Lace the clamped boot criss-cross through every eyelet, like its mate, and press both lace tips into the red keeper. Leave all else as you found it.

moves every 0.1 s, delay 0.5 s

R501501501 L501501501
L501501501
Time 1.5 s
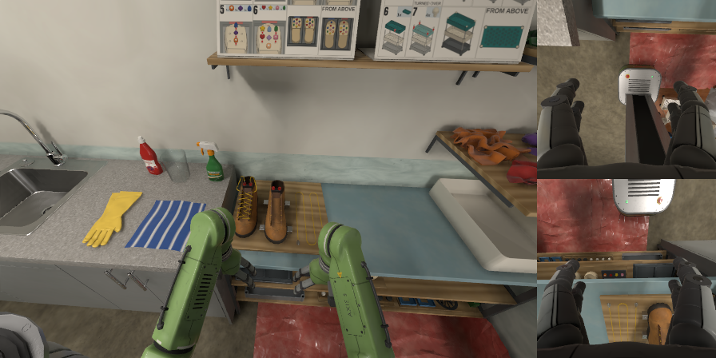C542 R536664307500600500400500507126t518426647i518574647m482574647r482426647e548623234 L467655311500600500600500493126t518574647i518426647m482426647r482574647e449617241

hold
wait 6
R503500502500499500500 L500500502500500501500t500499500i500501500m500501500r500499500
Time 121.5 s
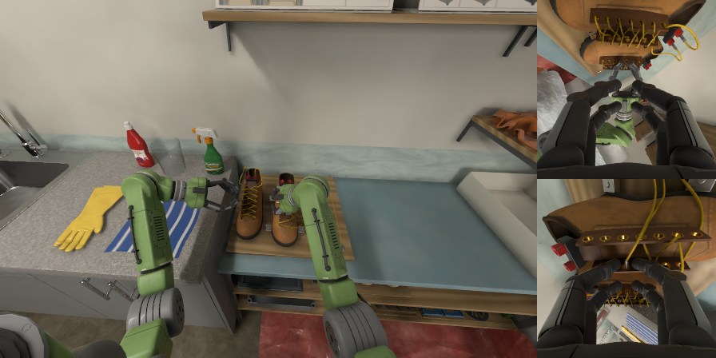C542 R506642373475579556496557418015t518485646i518516647m482515647r482485647e539626270 L468622361585545528502444583014t518515647i518485647m482485647r482515647e436632279

R488503501500509486500
R491505503500507488500
R494509505500505491500
R499512507500503495500
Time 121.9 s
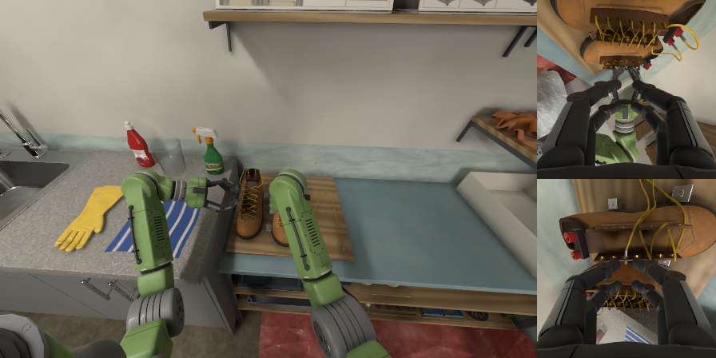C542 R503640372500583556497556417014t518485646i518515647m482515647r482485647e532622272 L468622361585545528502444583014t518515647i518485647m482485647r482515647e437632280

R503513507
R505510506
R505508503
hold
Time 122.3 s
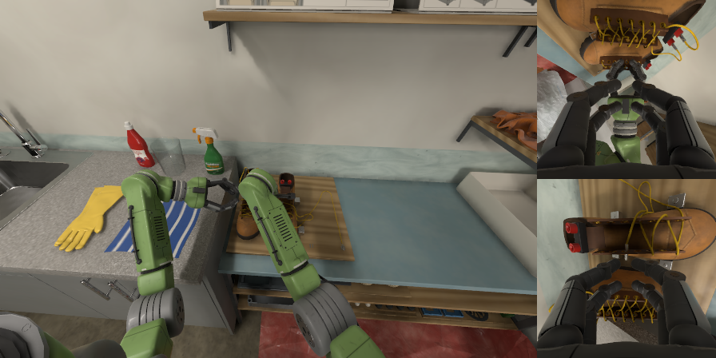C542 R500642374520581554498556417014t518485646i518515647m482515647r482485647e524618276 L468622361585545528502444583014t518515647i518485647m482485647r482515647e437632280

R502501499
hold
hold
hold
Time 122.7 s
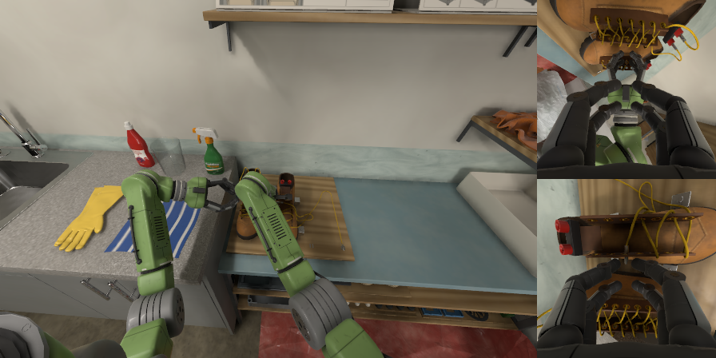C542 R501646376522581554498556417014t518485646i518515647m482515647r482485647e524619278 L468622361585545528502444583014t518515647i518485647m482485647r482515647e437632279

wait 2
Rt500504500i500495500m500495500r500505500
hold
Rt500504500i500495500m500495500r500505500
Rt500504500i500494500m500494500r500505500
Rt500504500i500495500m500495500r500505500
Rt500502500i500499500m500494500r500505500
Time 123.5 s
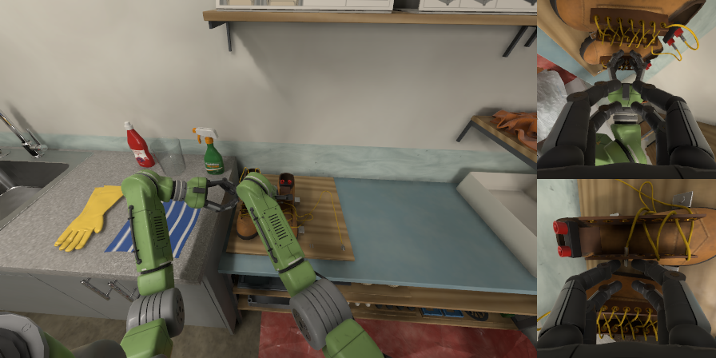C542 R501647377522581554498556417012t518486646i518514647m482514647r482486647e524619278 L468622361585545528502444583014t518515647i518485647m482485647r482515647e437632280

Rt500502499i500495498m500497499r500503499
Rt500505497i500490495m500493496r500507496
Rt500507497i500488494m500491495r500509495
Ri500489495
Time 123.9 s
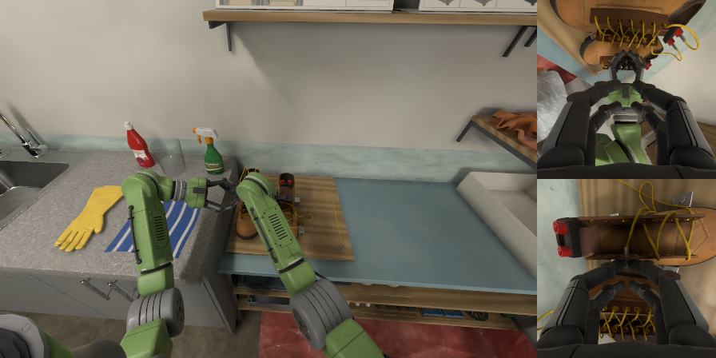C542 R501647377522581554498556417003t518490647i518509648m482508647r482492647e524619278 L468622361585545528502444583014t518515647i518485647m482485647r482515647e437632279

R499500499500499501500t500508497m500491496r500509496
R497499498500498504500
R495498498500497505500
R494498498500496505500
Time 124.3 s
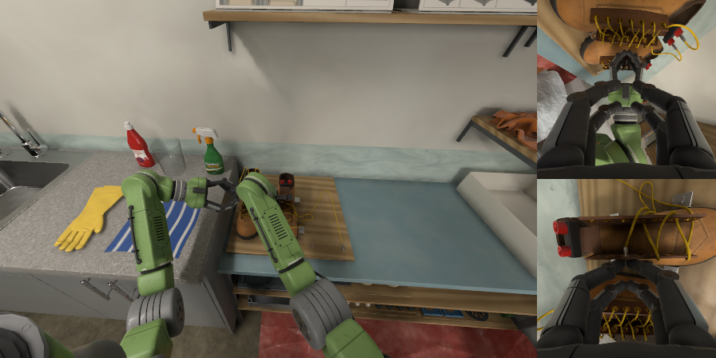C542 R501647377522581554498556417001t518490646i518507647m482506646r482494646e524619278 L468622361585545528502444583014t518515647i518485647m482485647r482515647e437632279

R494498498500496506500
R496498498501497505500
R498497497500498505500
R499495496499498507500
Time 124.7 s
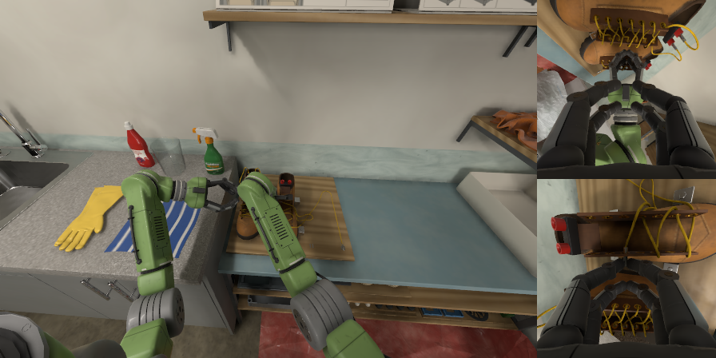C542 R499646376517582555498556417001t518491646i518508647m482506646r482494646e525619277 L468622361585545528502444583014t518515647i518485647m482485647r482515647e437632279

R500491494497498510500
R501487492495498514500
R502485491494498517500
R503483491494499518500
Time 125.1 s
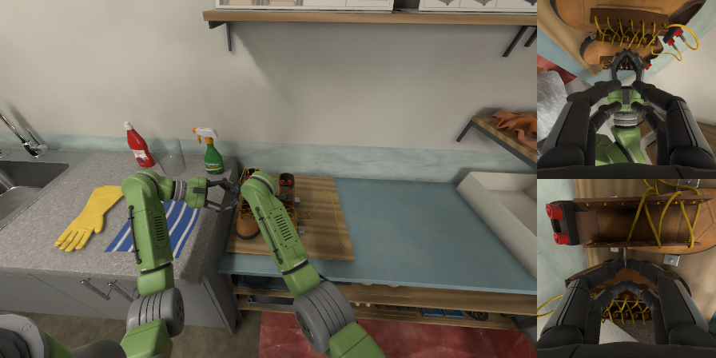C542 R497645376509583555498556417001t518491646i518508647m482506646r482494646e526620276 L468622361585545528502444583014t518515647i518485647m482485647r482515647e437632279

R504484491494499518500
R504484492493498518500
R505484492493498519500 L503495499498500498500
R506482493493498519500 L507487500493500494500
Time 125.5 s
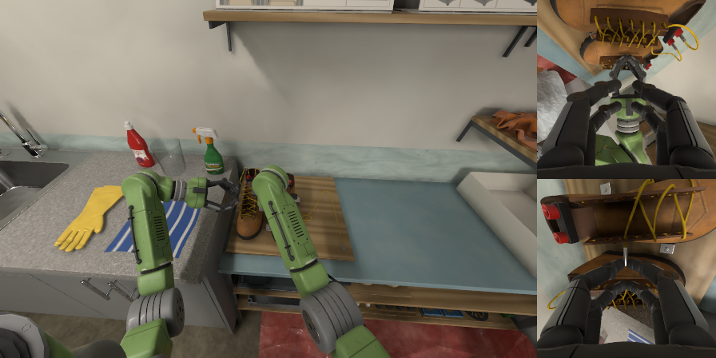C542 R496640373491586551490550414001t518491646i518508647m482506646r482494646e530619276 L468622361585545528502444583014t518515647i518485647m482485647r482515647e437632280

R508481494493498519500 L509480500489501491500
R510479496494498518500 L510477500487501490500
R510479496494499518500 L511476501486501489500
R510479496493499519500 L511475501486501489500
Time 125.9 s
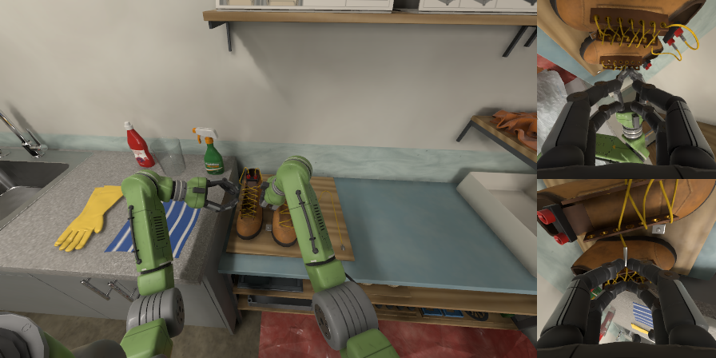C542 R496633370467584543480538410001t518491646i518508647m482506646r482494646e536616276 L468621361585544528501445584014t518515647i518485647m482485647r482515647e437632280

R510478496493498519500 L511475501486501488500
R510479496494498518500 L511475500487501488500
R510479496494498518500 L511475500487502488500
R510479495494498519500 L511476500486502489500
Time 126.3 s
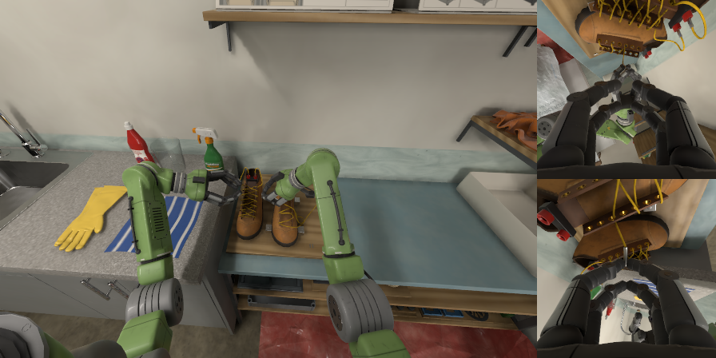C542 R499624368445576535473524407001t518491646i518508647m482506646r482494646e543613278 L472611361591536519496462592014t518515647i518485647m482485647r482515647e436627285

R510479495494499519500 L511475501486501489500
R510480496494499518500 L511476501486501488500
R510480496494498518500 L512476500487501488500
R509480496494498519500 L513477500487501489500
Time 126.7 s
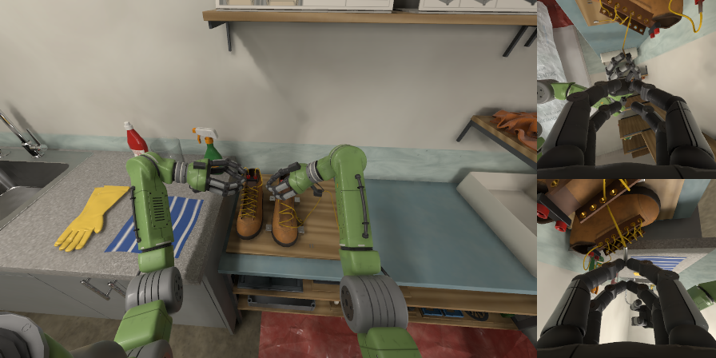C542 R502615366425561527471507404001t518491646i518508647m482506646r482494646e549610279 L476600361597523511493483598014t518515647i518485647m482485647r482515647e435623289

R509479495494498519500 L515480499486501488500
R509480495493498519500 L518485498486501488500
R509480495494498518500 L522492497488501489500
R509480496494499518500 L523498496490501491500
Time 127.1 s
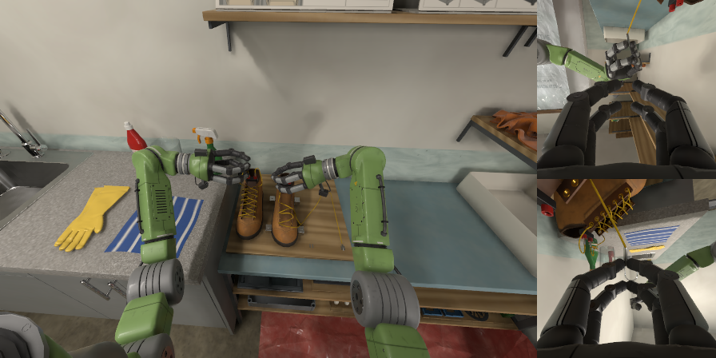C542 R505605364411540521473491404001t518491646i518508647m482506646r482494646e553609280 L481589362600508506494505600014t518515647i518485647m482485647r482515647e436620292

R509480495494499519500 L523503495491500493500
R509480495494498519500 L522506495493500494500
R509480495494498518500 L521506496494500494500
R508481496494498517500 L520506496494501494500
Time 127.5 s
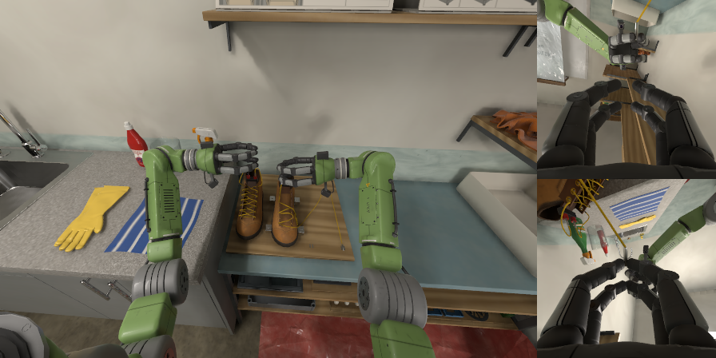C542 R508595363403516516480476405001t518491646i518508647m482506646r482494646e557609280 L488582362600493504498525597014t518515647i518485647m482485647r482515647e440621291

R506487496496499514500 L516505496495501496500
R503494497
hold
R501500499
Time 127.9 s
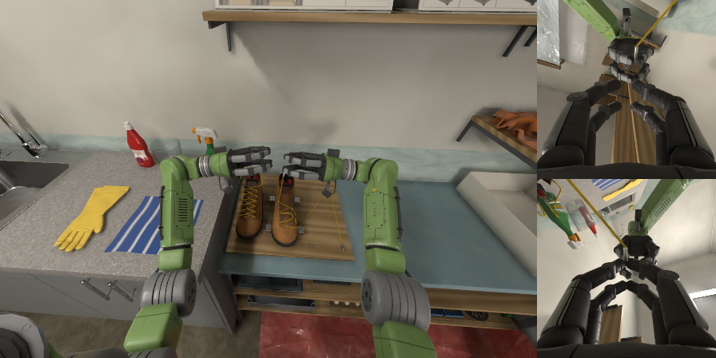C542 R512586361401491514491463407001t518491646i518508647m482506646r482494646e558611280 L497583360599484505502537593014t518515647i518485647m482485647r482515647e444625287

hold
hold
L502500499
hold
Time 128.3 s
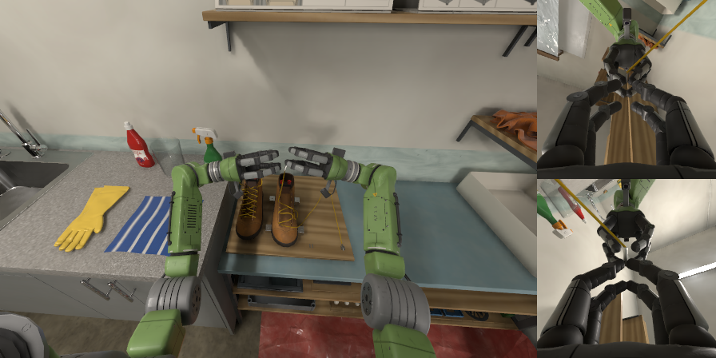C542 R513582360403480513496459409001t518491646i518508647m482506646r482494646e558612279 L501585360598480505504541591014t518515647i518485647m482485647r482515647e446627286

hold
hold
R501500499
hold
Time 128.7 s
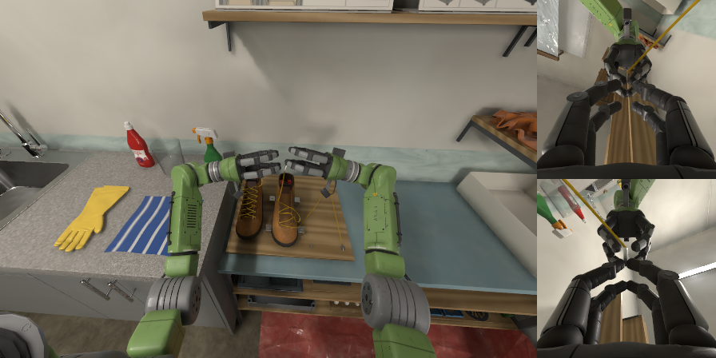C542 R513582360403480513496459409001t518491646i518508647m482506646r482494646e558612279 L501585360598480505504541591014t518515647i518485647m482485647r482515647e446627286

hold
hold
hold
L506502498
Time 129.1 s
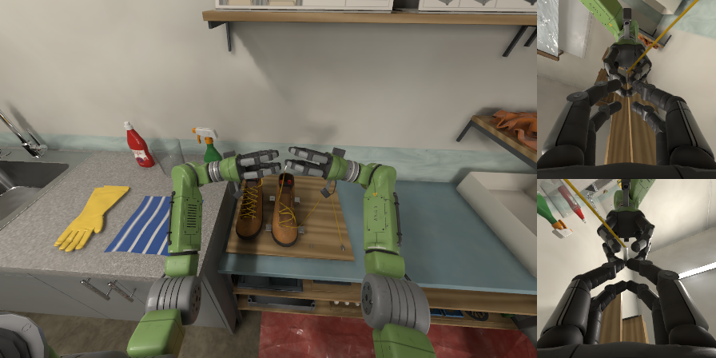C542 R513582360403480513496459409001t518491646i518508647m482506646r482494646e558612279 L501585360598480505504541591014t518515647i518485647m482485647r482515647e446627286

L511503497
L514504497
L513504497
L508503497
L503501498
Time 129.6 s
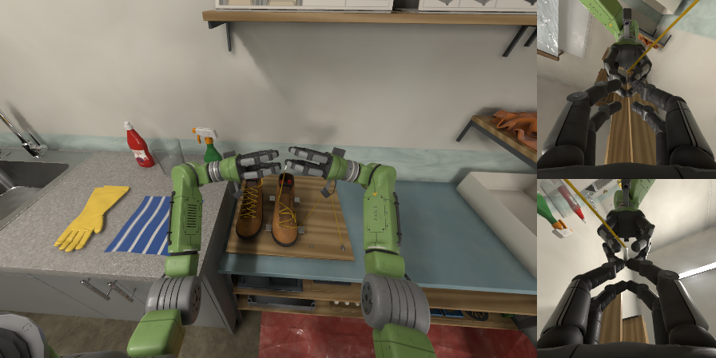C542 R513582360403480513496459409001t518491646i518508647m482506646r482494646e558612279 L502585360598480505504541591014t518515647i518485647m482485647r482515647e446627286

hold
hold
Lt500494500i500505500m500505500r500494500
hold
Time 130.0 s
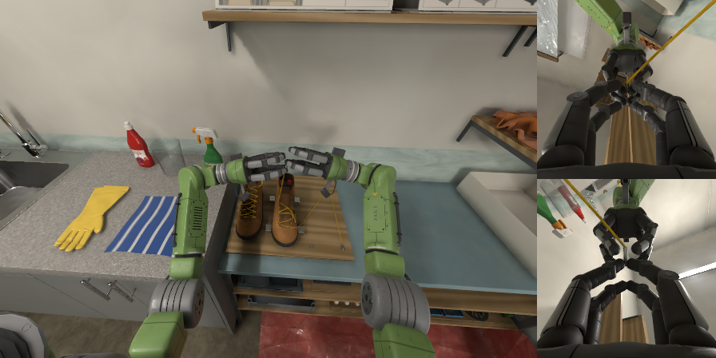C542 R513582360403480513496459409001t518491646i518508647m482506646r482494646e558612279 L506586359598480505504541591014t518515647i518485647m482485647r482515647e448628285

Lt500494500i500505500m500505500r500494500
Lt500494500i500505500m500505500r500494500
Lt500498500i500505500m500505500r500494500
Li500501500m500505500r500494500
Lm500506499r500493499
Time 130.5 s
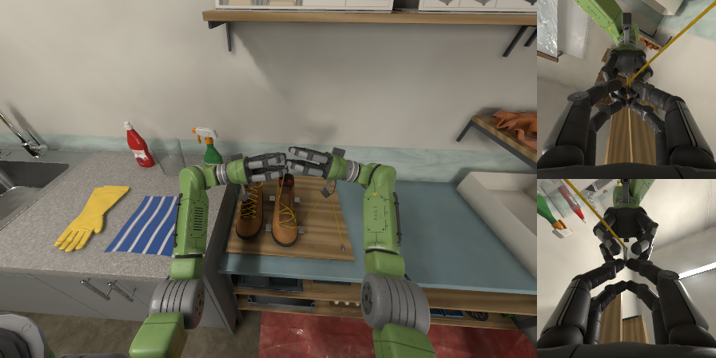C542 R513582360403480513496459409001t518491646i518508647m482506646r482494646e558612279 L506586359598480505504541591007t518511647i518488647m482488647r482511647e448628284

Lm500507499
Lt500495498i500505498m500505498r500494497
Lt500492497i500511496m500510495r500489495
Ri500490496 Lt500491496i500512495m500511494r500488494
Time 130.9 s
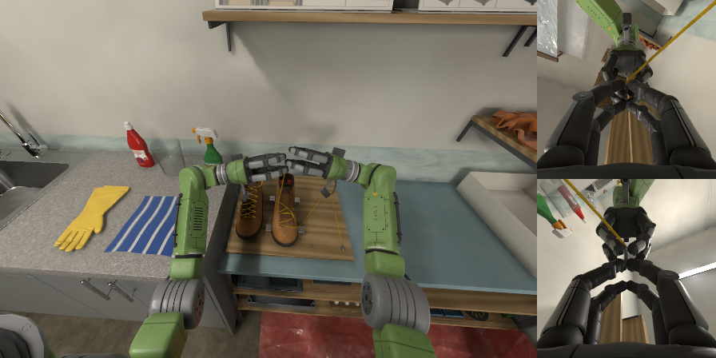C542 R513582360403480513496459409001t518491646i518508647m482506646r482494646e558612279 L506586359598480505504541591003t518509648i518490648m482492648r482506648e448628284

hold
hold
Rt500504498i500495498m500495498r500504498
Rt500499500i500499500m500499500r500501500
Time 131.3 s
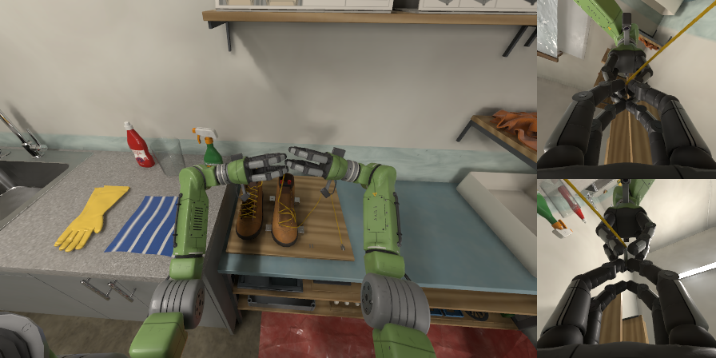C542 R513582360403480513496459409001t518491646i518508647m482506646r482494646e558612279 L506586359598480505504541591001t518508647i518491647m482493648r482505648e448628284

Ri500501500m500501500r500499500
Rt500498500i500501500m500502500r500499500
Rt500498500i500502500m500502500r500498500
Rt500497500i500503500m500503500r500497500
Rt500496500i500506499m500507500r500494500
Ri500504499
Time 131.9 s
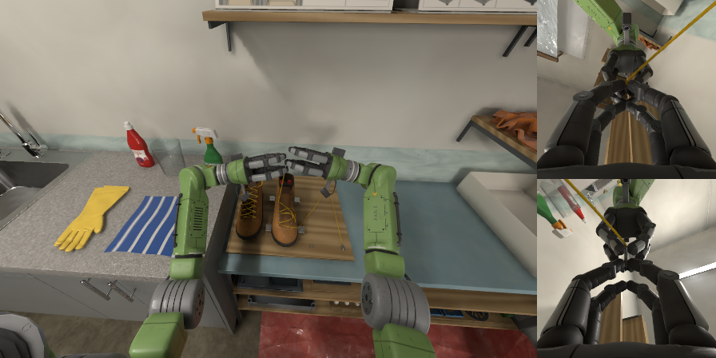C542 R513582360403480513496459409003t518490647i518509647m482506647r482493646e558612279 L506586359598480505504541591001t518508647i518491647m482493647r482505648e448628284

Rr500496500
hold
hold
Rr500499500
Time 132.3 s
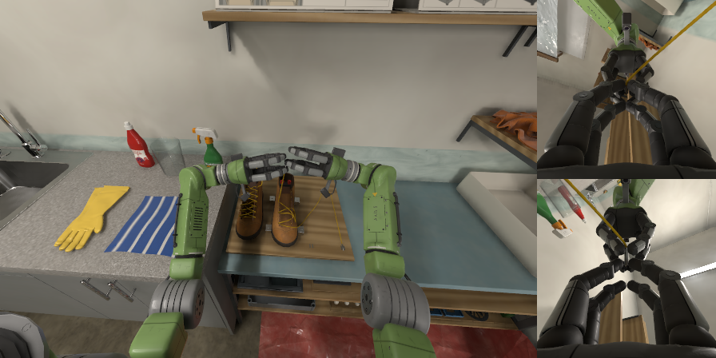C542 R513582360403480513496459409008t518487647i518511647m482509647r482491646e558612279 L506586359598480505504541591001t518508647i518491647m482493647r482505648e448628284

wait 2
R509503497 L500508503504499505500t500489495i500514493m500515493r500485492
R518507495 L498515506508498511500i500515493r500484492
R524512496504500496500 L497519509510498515500m500516492
R526514497508500492500 L498520509510499516500i500515493
R524514499511500489500 L498521509510498516500
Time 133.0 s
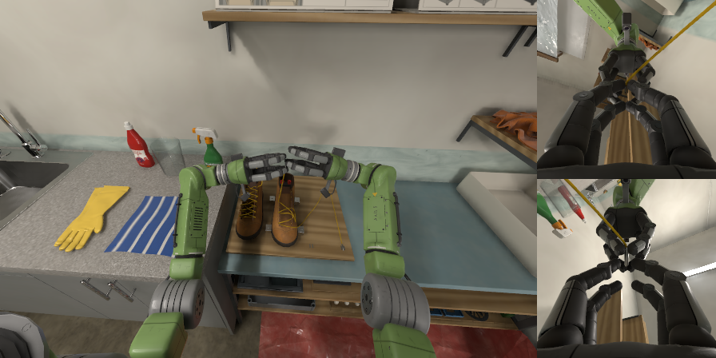C542 R513582360403480513496459409014t518485647i518515646m482515647r482485646e558612279 L506586359598480505504541591001t518508647i518491647m482493647r482505648e448628284

R521515499512501488500 L497520509510498516500
R519515499513501487500 L496519509510498516500
R519514500513501487500e507492505 L497520508510498516500
R518513500513500487500 L498520508511498516500
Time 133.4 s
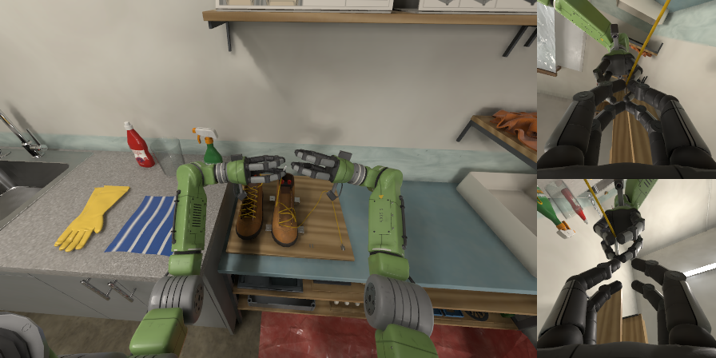C542 R520585359402483513494463407014t518485647i518515646m482515647r482485646e562612279 L505593362600496505496530595000t518507647i518491647m482493647r482504647e447626288

R519514500513501487500 L498520508511498516500
R519514500513501487500 L498521509510498516500
R519513499513501487500 L498520509510498516500
R518514499513501486500 L499520508511498516500
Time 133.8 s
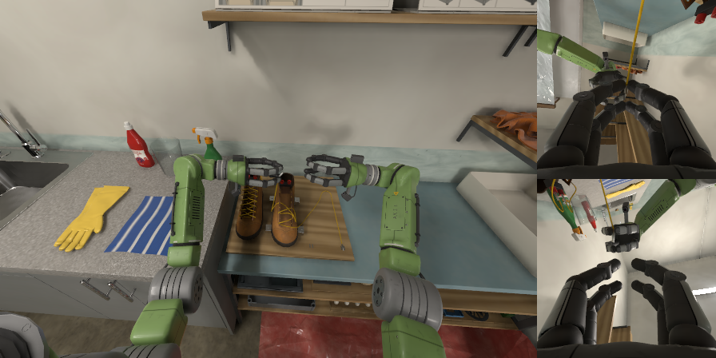C542 R529592359401499512488482402014t518485647i518515646m482515647r482485646e566610281 L503603367598517509489514598000t518507647i518491647m482494647r482504647e446623291

R518514500512501487500 L499519507511498516500
R519514500512501487500 L501519505510498516500
R518514499513501487500 L503519504510498516500
R518514499513501487500 L505519503510498516500
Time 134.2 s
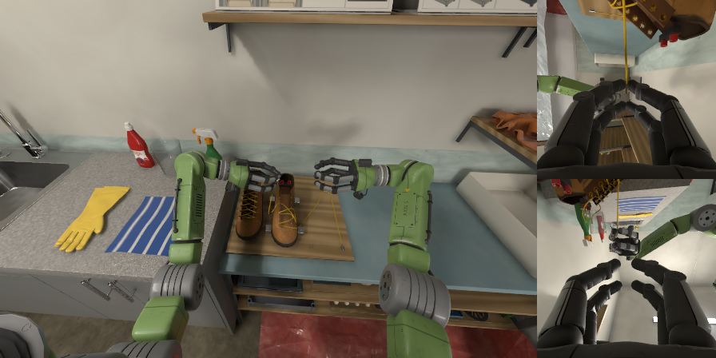C542 R536599360402515515485504401014t518485647i518515646m482515647r482485646e569609282 L501613371592537515485495599000t518507647i518491647m482494647r482504647e447623292

R519514499513501487500 L506518502511498515500
R518515499512500487500 L507517501511498515500
R518515499512501487500 L508517500510498516500
R517514500512501488500 L512517499510498516500
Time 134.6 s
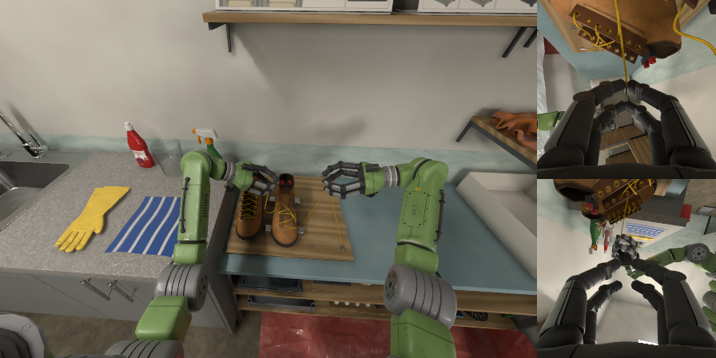C542 R544606360407531521487524404014t518485647i518515646m482515647r482485646e571610281 L501621374581554525486476596000t518507647i518491647m482494647r482504647e450625291

R516512499511501489500 L517516499510498515500
R510508499507500493500 L523511499508498512500
L526507498506499508500
L523508499504499505500
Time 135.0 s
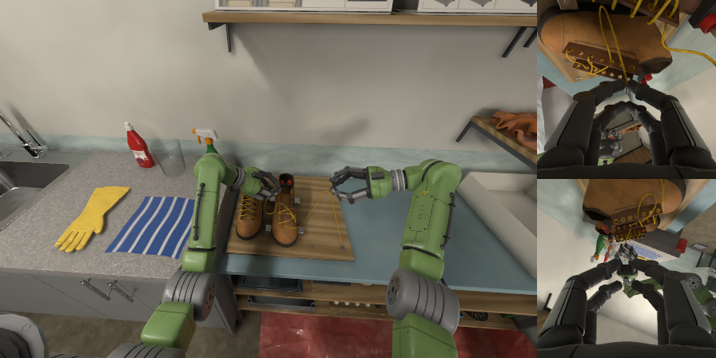C542 R551612360414543528493544410014t518485647i518515646m482515647r482485646e572613279 L502629376566566536491459591000t518507647i518491647m482494647r482504647e455628287

L518510501502499503500
L511512503
L504512504
L501508502501500500500
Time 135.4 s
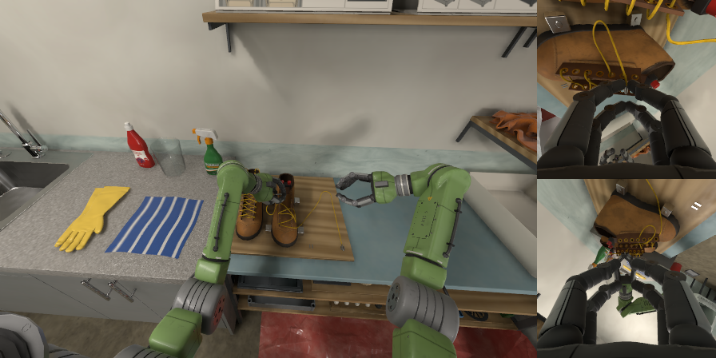C542 R557617361421550535498556417014t518485647i518515646m482515647r482485646e572616277 L509635377552572546499447584000t518507647i518491647m482494647r482504647e461631284

hold
hold
hold
hold
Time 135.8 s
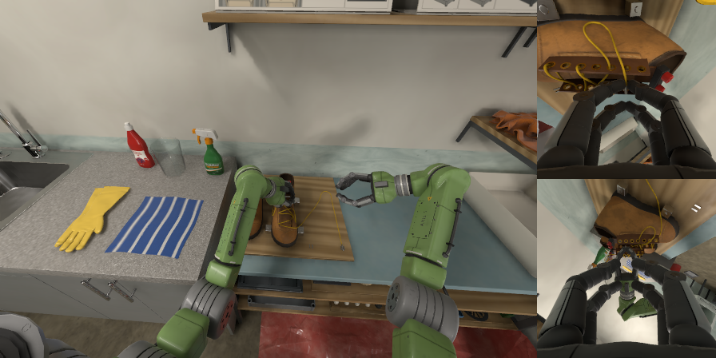C542 R556616361421550535498556417014t518485647i518515646m482515647r482485646e572616277 L515640378549573548500444583000t518507647i518491647m482494647r482504647e464631283

hold
hold
L503501500
L505501500
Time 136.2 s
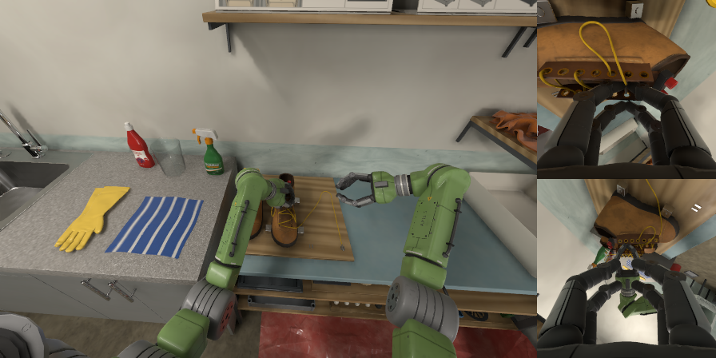C542 R556616361421550535498556417014t518485647i518515646m482515647r482485646e572616277 L515641378549572549500444583000t518507647i518491647m482494647r482504647e464632283

L506501500500500499500
L507501499
L507501499
L506501499500499501500
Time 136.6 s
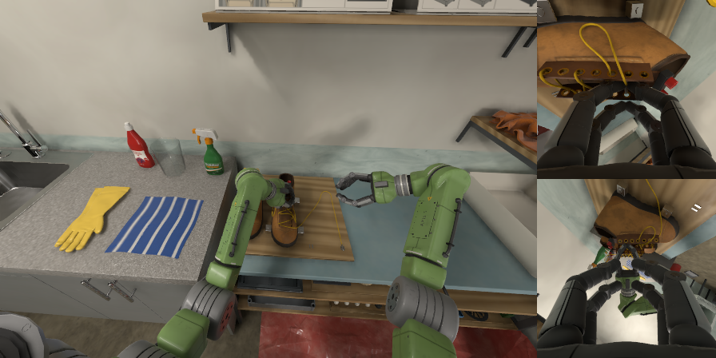C542 R556616361421550535498556417014t518485647i518515646m482515647r482485646e572616277 L515641378549572549500444583000t518507647i518491647m482494647r482504647e464632283

L505501499500497502500
L506501499501496503500
L506501499501496503500
L506501499500497503500
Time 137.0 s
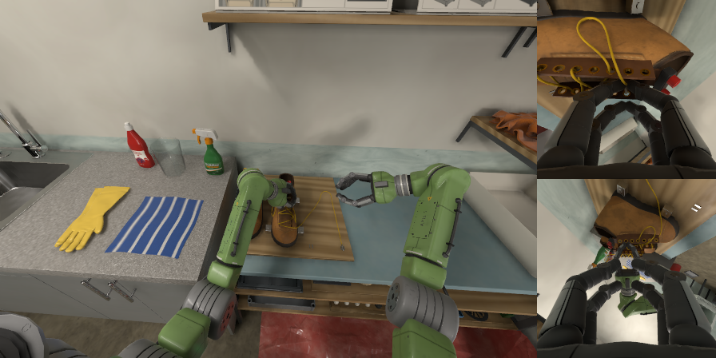C542 R556616361421550535498556417014t518485647i518515646m482515647r482485646e572616277 L518642378549572549500444583000t518507647i518491647m482494647r482504647e464632283

L504501499500498502500
hold
hold
hold
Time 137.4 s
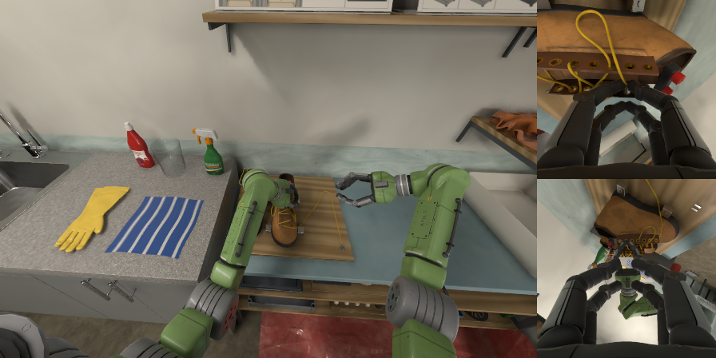C542 R556616361421550535498556417014t518485647i518515646m482515647r482485646e572616277 L520642378545573551498443582000t518508647i518491647m482494647r482504647e467631283

hold
Lt501490495i500513494m500514493r500487493
Lt501497497i500506497m500505496r500496496
Lt500505499i500497499m500495499r500507499
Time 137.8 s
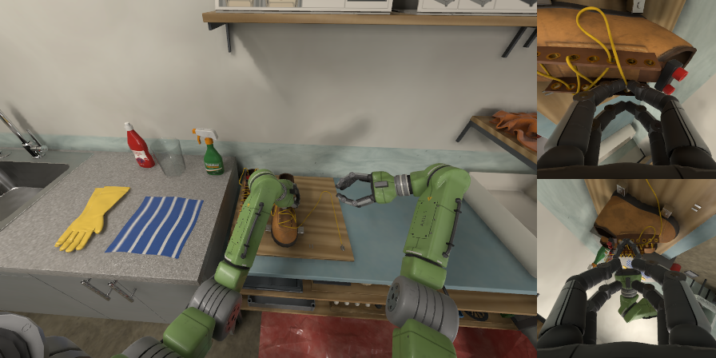C542 R556616361421550535498556417014t518485647i518515646m482515647r482485646e572616277 L520642378542574552497443582000t518508647i518491647m482494647r482504647e467631283

Lt500507500i500494500m500492500r500510500
Lt500507500i500493500
Lt500504501i500495501
Lt500501500
Lm500499500
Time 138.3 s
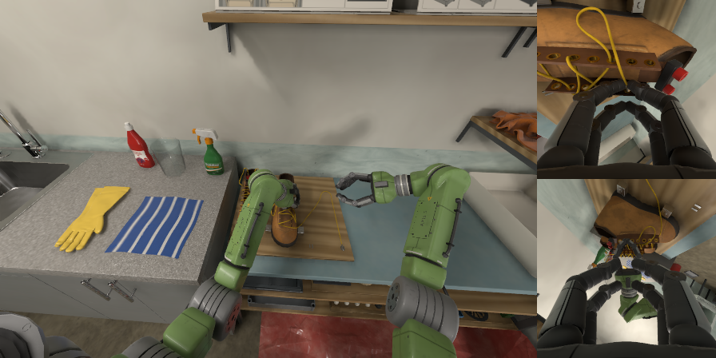C542 R556616361421550535498556417014t518485647i518515646m482515647r482485646e572616277 L520642378542574552497443582001t519509647i518491646m482493646r482505647e467631283

hold
hold
L502493495500497505500
L502487490499494510500
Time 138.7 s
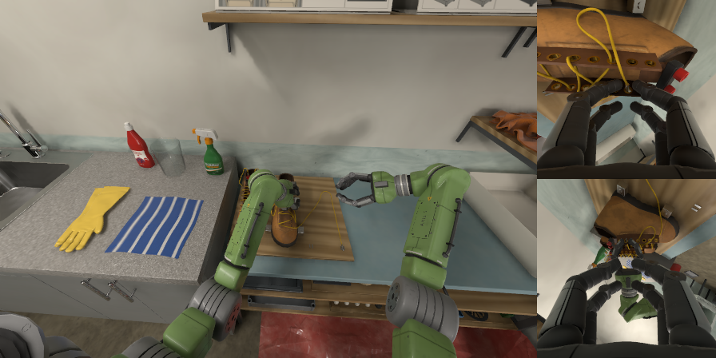C542 R556616361421550535498556417014t518485647i518515646m482515647r482485646e572616277 L520642378542574552497443582014t518515647i518485647m482486647r482515647e467631283

L505485489499493514500
L508489492499492515500
L511495496500491516500
L513499499500491516500
L514502500499491515500
L514503500500491515500
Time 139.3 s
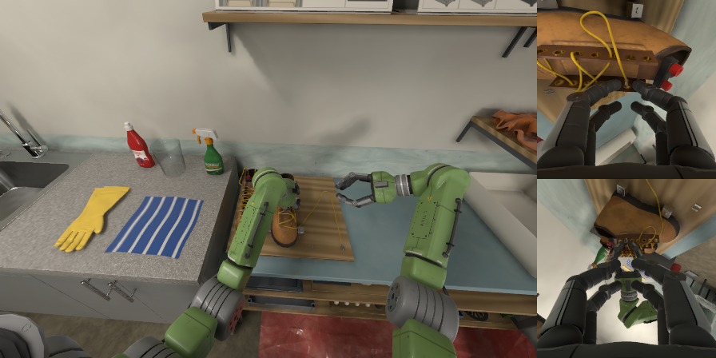C542 R556616361421550535498556417014t518485647i518515646m482515647r482485646e572616277 L520639376532578554498444583015t518515647i518485647m482485647r482515647e472628283

L512505502500493513500
L509509505500495510500
L505512507
L501513507
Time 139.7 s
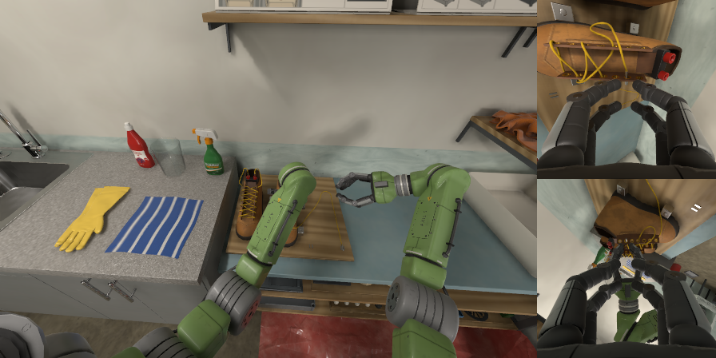C542 R556616361421550535498556417014t518485647i518515646m482515647r482485646e572616277 L524637375507583556500444583015t518515647i518485647m482485647r482515647e482622286

L498511506
L498508504
L499504502
hold
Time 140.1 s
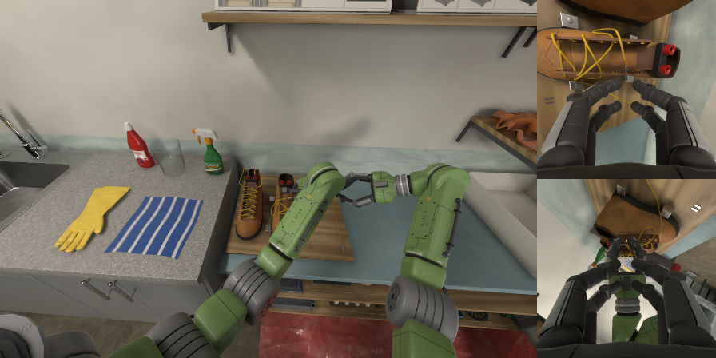C542 R556616361421550535498556417014t518485647i518515646m482515647r482485646e572616277 L527640377488582555502444583015t518515647i518485647m482485647r482515647e489617288

hold
hold
hold
hold
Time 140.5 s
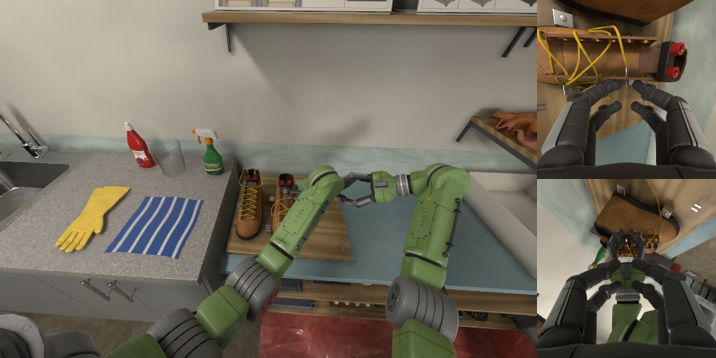C542 R556616361421550535498556417014t518485647i518515646m482515647r482485646e572616277 L526644380488582555502444583015t518515647i518485647m482485647r482515647e489617289

hold
Lt500495500i500505500m500505500r500494500
hold
Lt500495500i500506500m500505500r500494500
Lt500495500i500506500m500506500r500493499
Lt500495500i500506500m500506500
Lt500499499i500502499m500502499r500498499
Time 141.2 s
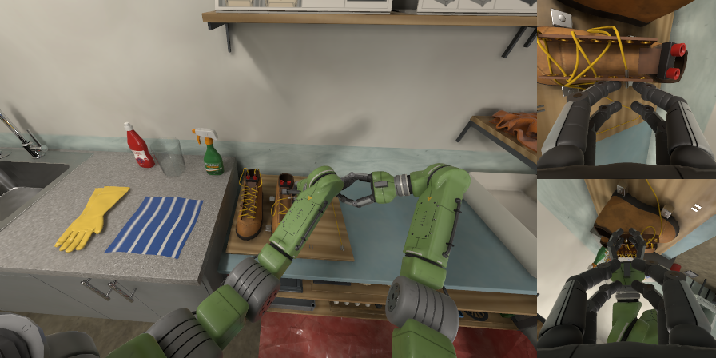C542 R556616361421550535498556417014t518485647i518515646m482515647r482485646e572616277 L526644380488582556502444583013t518514647i518485647m482486647r482514647e489618289

Lt500496498i500508496m500505497r500494497
L501500499t500493496i500511494m500509495r500490495
L502499499500501499500
L505498498500502496500t500492497m500509496
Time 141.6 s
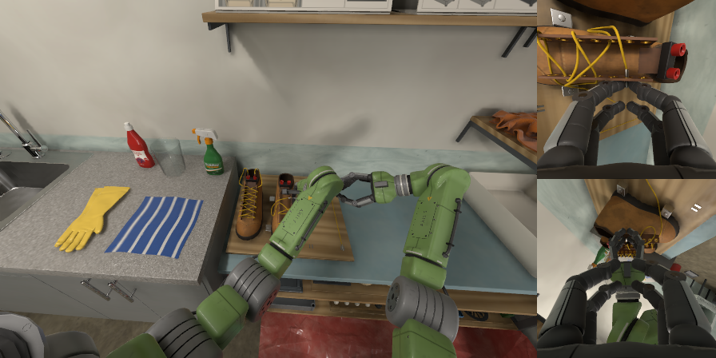C542 R556616361421550535498556417014t518485647i518515646m482515647r482485646e572616277 L526644380488582556502444583002t518509647i518490648m482492647r482507647e489618289

L507497497500504494500t500493497r500491496
L507498497500505493500
L506498497500505493500
L505497498500504494500
